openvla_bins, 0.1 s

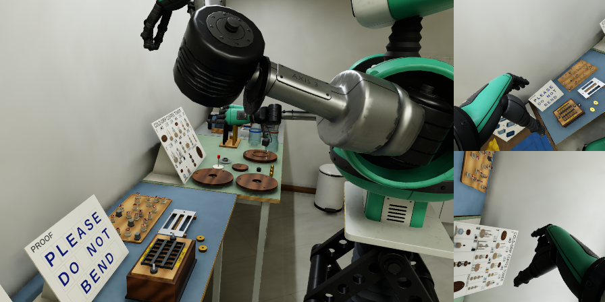R -19 -114 1335, -53 4 84, -85 -4 -53, 72, tips 15 -12 123, 15 106 124, 6 44 75, -10 40 66, -21 39 60. L -100 -221 712, -6 95 31, 95 16 -28, 96, tips 15 12 123, 21 -106 124, 4 -106 125, -13 -107 122, -28 -104 102. Base. Camera 611, 6 -95 -31

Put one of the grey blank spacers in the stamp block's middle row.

138 140 136 111 140 126 190 128 128 128 128 128 128 128 128 128 128 128 128 128 128 128 128 128 128 128 128 128 255 128 128 128 128 128 128 128 128 128 128 128 128 128 128 128 128 128 128
